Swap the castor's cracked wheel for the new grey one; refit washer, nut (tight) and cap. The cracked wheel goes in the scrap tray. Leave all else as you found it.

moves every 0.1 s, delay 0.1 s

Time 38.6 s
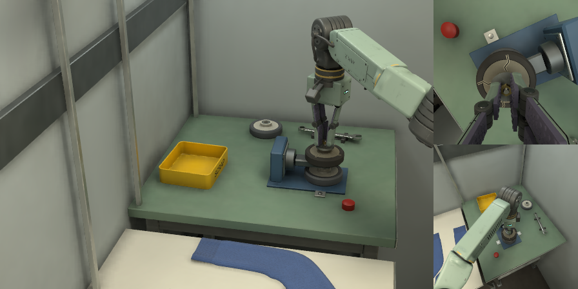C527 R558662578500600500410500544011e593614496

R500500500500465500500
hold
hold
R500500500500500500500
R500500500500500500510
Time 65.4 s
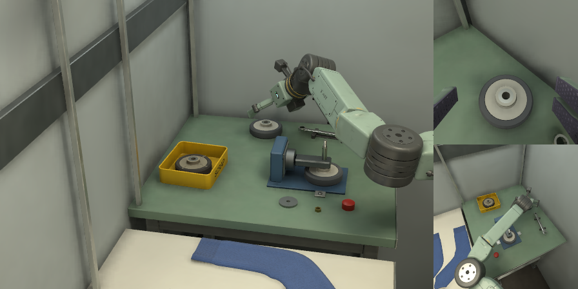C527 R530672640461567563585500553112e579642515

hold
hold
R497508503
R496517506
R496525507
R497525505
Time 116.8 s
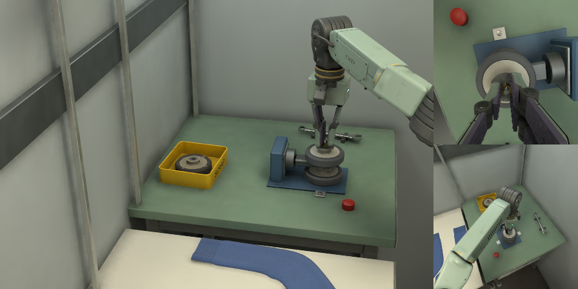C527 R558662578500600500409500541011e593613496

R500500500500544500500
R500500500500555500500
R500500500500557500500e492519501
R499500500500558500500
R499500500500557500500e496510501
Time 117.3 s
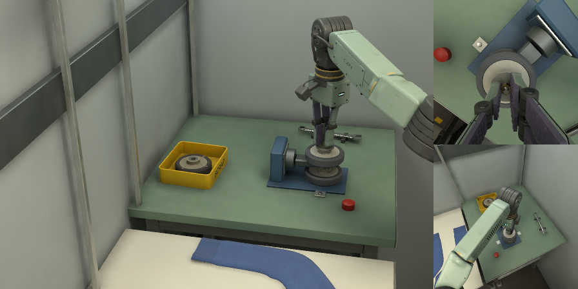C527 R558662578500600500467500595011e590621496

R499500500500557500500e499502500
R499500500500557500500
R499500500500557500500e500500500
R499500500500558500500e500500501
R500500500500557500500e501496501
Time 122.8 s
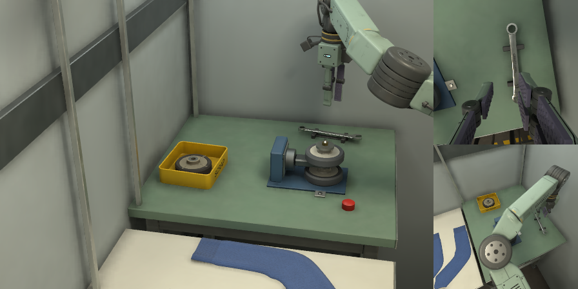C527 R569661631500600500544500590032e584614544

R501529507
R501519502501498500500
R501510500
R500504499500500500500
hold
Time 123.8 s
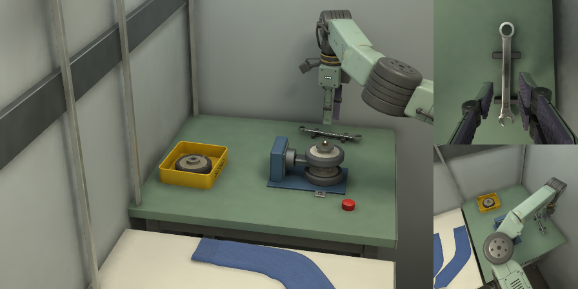C527 R569676633500600500539500592032e582620544

R500520500
R500513500
R500506500
hold
hold
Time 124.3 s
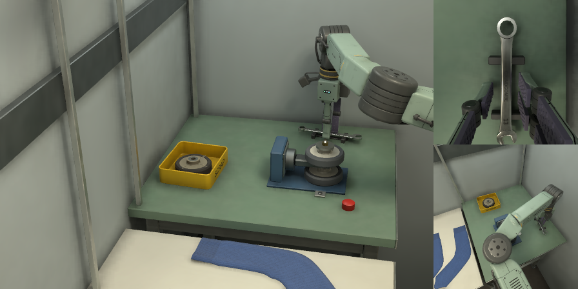C527 R569684633500600500539500592032e581623544

R500500500500500500468
hold
hold
hold
hold
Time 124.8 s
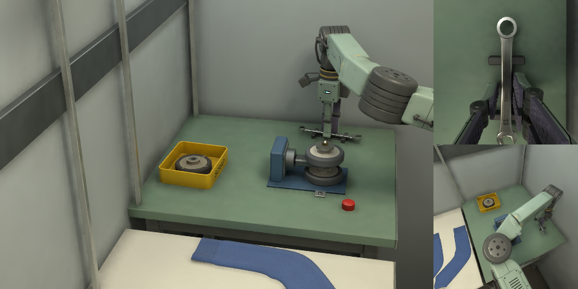C527 R569684633500600500539500592013e581623544

hold
hold
hold
hold
hold
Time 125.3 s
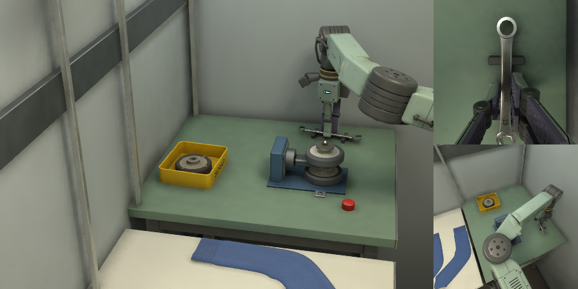C527 R569684633500600500539500592013e581623544

R500490500
R500479500
R500466500
R499457498
R494453493500504500500
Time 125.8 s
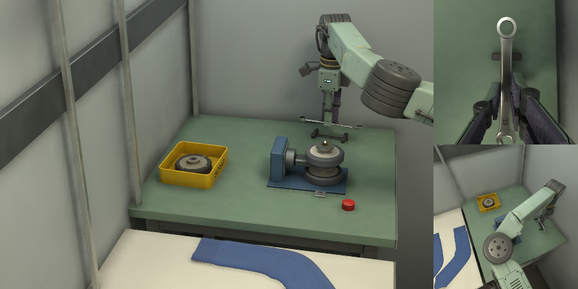C527 R569671633500600500539500592013e583617544

R489455485500508500500
R482468476500512500500
R477480469500516500500
R474491464500518500500
R475498465500518500500
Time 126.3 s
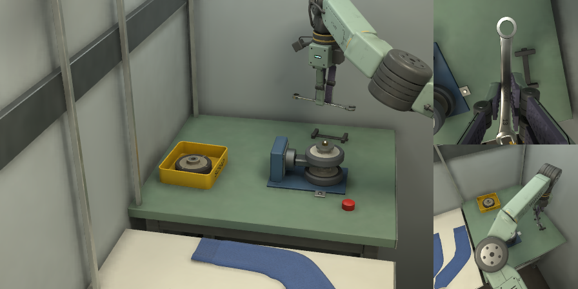C527 R559656620500600501559500581013e584613535

R475500466499518500500
R474500465499519500500
R474500465500519500500
R476502467500518500500
R482508476499515500500
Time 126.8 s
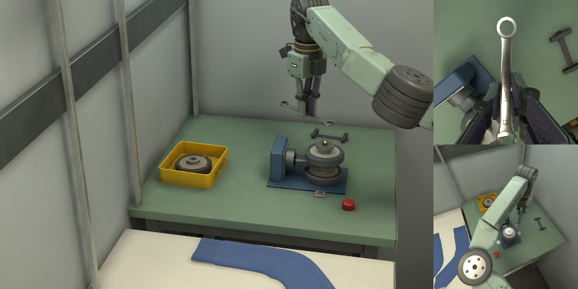C527 R547657602500600501582500557013e583616522

R490514487499512500500
R497515496500508500500
R499512499
R500506500
hold
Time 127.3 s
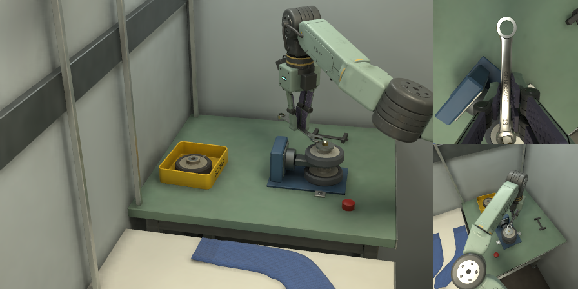C527 R544663599500600500588500547013e583620519

hold
R503500498
R505501496
R505500496
R503500497
R502500498
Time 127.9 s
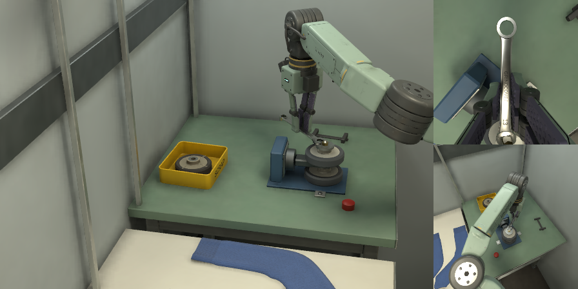C527 R546663598500600501588500547013e583620517

hold
R501499500499500500500
hold
hold
R500500500500499500500
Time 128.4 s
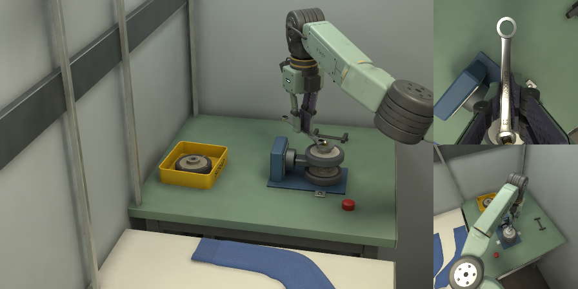C527 R546663597500600500588500547013e583620517

hold
R501500500
R502500498
R504500497
R504499496
R504499496
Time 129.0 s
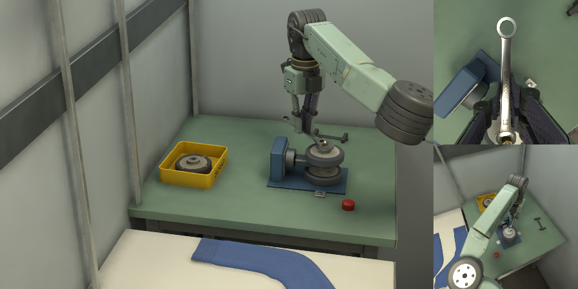C527 R547663596500600500588500547013e583619515

R503499497
R502500498
R501500499
hold
hold
R503500501500504500500
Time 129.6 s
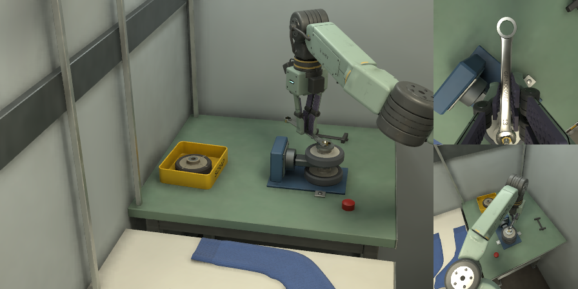C527 R548663595500600500588500547013e584619514

R506500502500508500500
R508500503500512500500
R510500503500515499500
R511500503500516499500
R512500503500516500500
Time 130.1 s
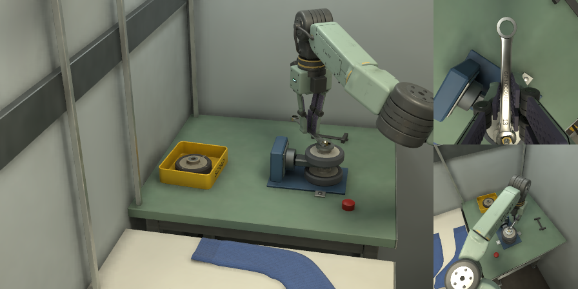C527 R551663597500600500596500529013e583620514

R512500502500517500500
R512500501500517499500
R512500500500517499500
R513500500499517499500
R513500499499517500500
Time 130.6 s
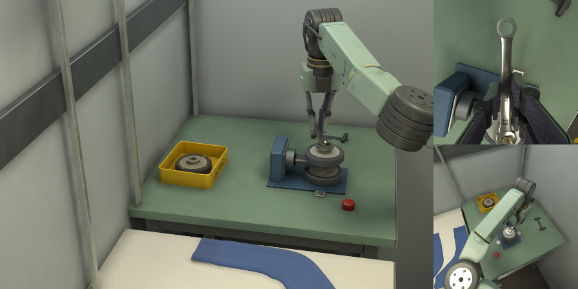C527 R557663598500600501600500500013e583622513

R513500498499517500500
R513500498499517499500
R513500497499517499500
R513500496499518499500
R513500495499518499500e502500494
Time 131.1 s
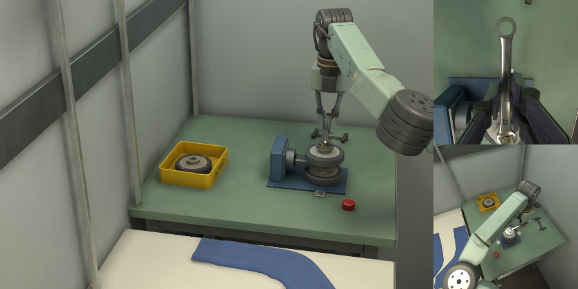C527 R563663597499600500596501472013e583623511

R512500495499518499500e504494493
R512500494499518499500e504494493
R512500493499518499500
R512500492499519499500
R512500492499519499500
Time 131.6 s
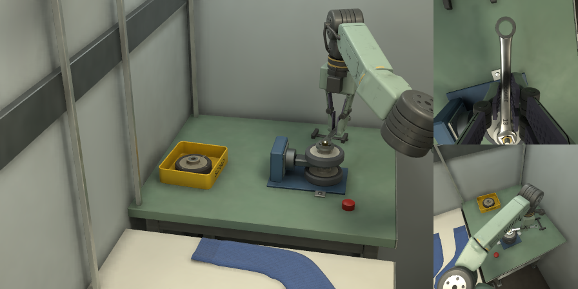C527 R568663595499600501584501445013e585622507

R511500491499518499500
R510500491499517499500
R508500492499514499500e504496493
R507500493499511499500e506489494
R505500494499509499500e505490495
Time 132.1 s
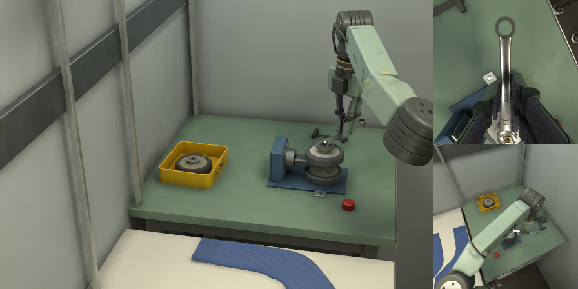C527 R572663592499600501567501426013e586621504

Re502496498
R503500497498504499500
hold
hold
R501500499499499500500
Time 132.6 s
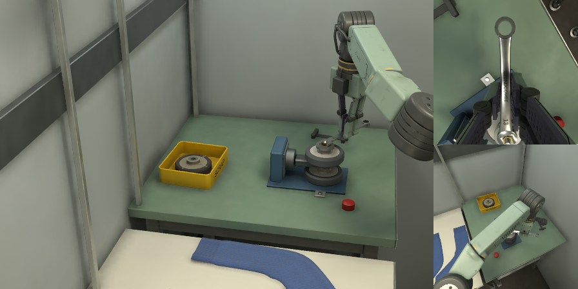C527 R572663591500600501564501423013e587620503

R500499501499496500500
R500492502499495499500
R500484502499493499500
R500484503500488500500
R499488505500484501500
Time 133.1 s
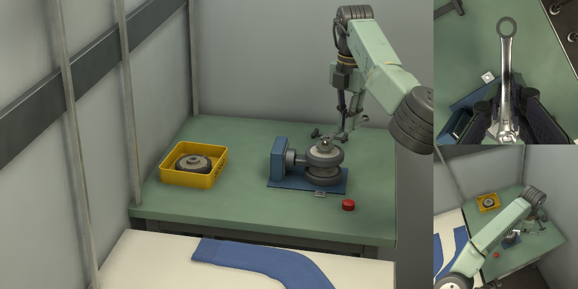C527 R572658592500600500572500430013e587617505

R499494509500481500500
R499498512500481500500
R499499515500480500500
R499499515500481500500
R499500515500481501500
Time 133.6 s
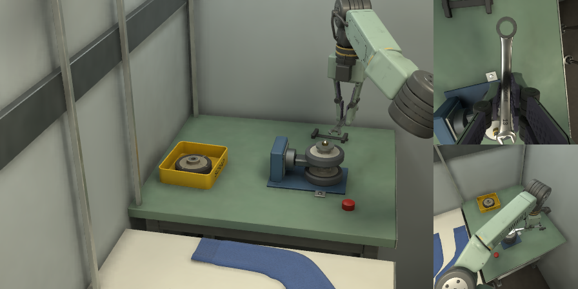C527 R572656598500600500591500459013e588612511

R499500514501481501500e497499513
R499500514501481500500e494506514
R499500515500480500500e495504515
R499500515500481500500
R499499515500481500500
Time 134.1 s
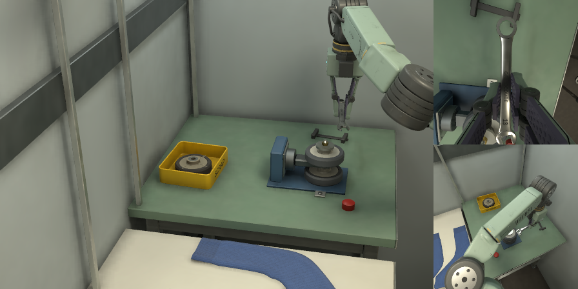C527 R571657606500600500600500493013e586612518

R499499515500481500500e499498514
R499500515500480500500e495507515
R499500515500481501500e495507514
R499500514500481501500
R499500515500481500500
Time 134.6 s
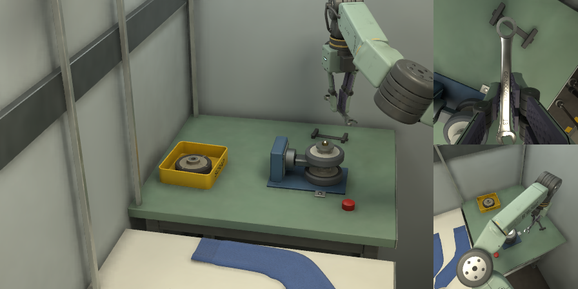C527 R571657614500600499596500528013e585612526

R499500515501480500500
R499500515501481500500
R499499515500480500500
R499499515500481500500e497506516
R499500514500481501500e496509515
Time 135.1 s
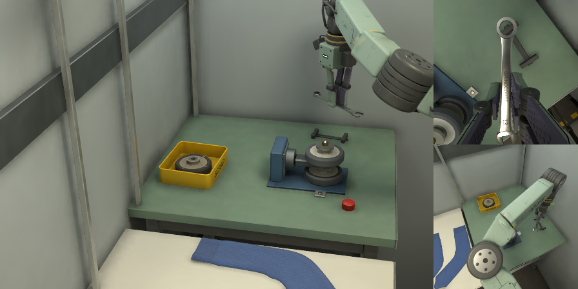C527 R570656621500600500580500560013e585611534

R499502514500481500500
R499503515500480500500
R499505515500481500500
R499507515500481501500
R499513514501481501500
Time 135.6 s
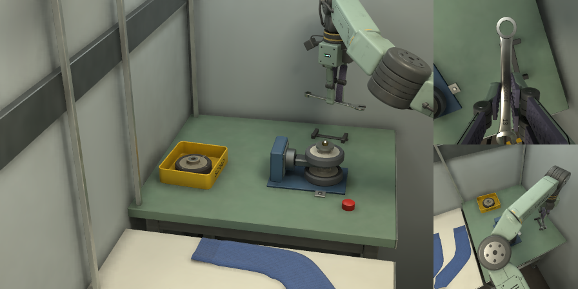C527 R569659629500600499555501583013e585612542

R499520514501482500500
R499531509500488500500
R500538505500494500500
R500532501
R500520500
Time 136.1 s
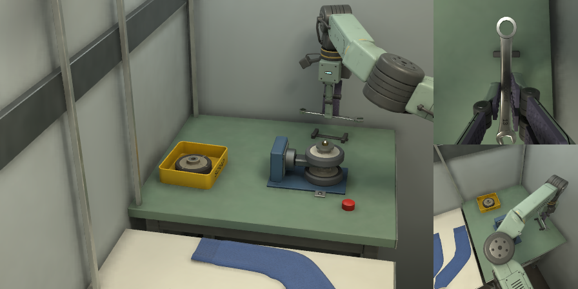C527 R569674633500600500539500592013e583618544

R500509500
R500503500
hold
hold
R500506500
R500512500
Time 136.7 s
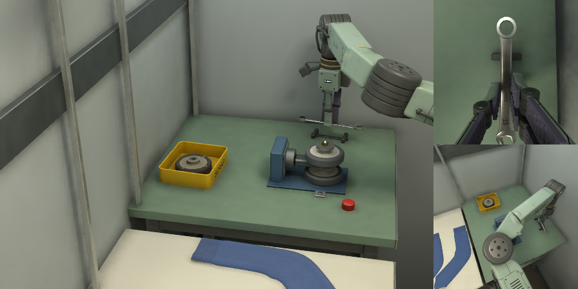C527 R569676633500600500539500592013e582619544

R500516500
R500514500
R500511500
R500507500
R500504499500499500500
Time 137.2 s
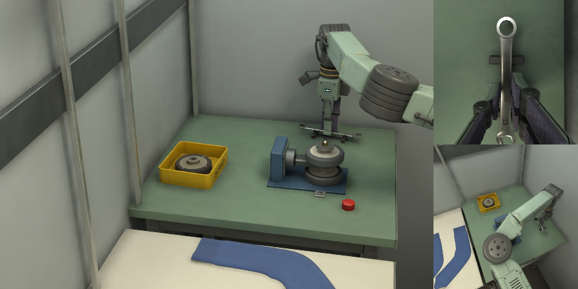C527 R569683633500600500539500592013e581622544

hold
hold
hold
R500501500500501500517
hold
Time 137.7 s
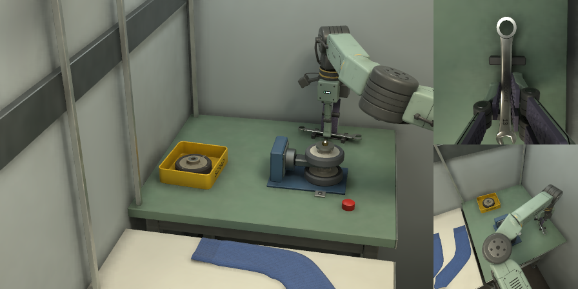C527 R569684633500600500538500592014e581622544

R500500500500500500500
hold
hold
hold
R500495500500500500514
R500485500
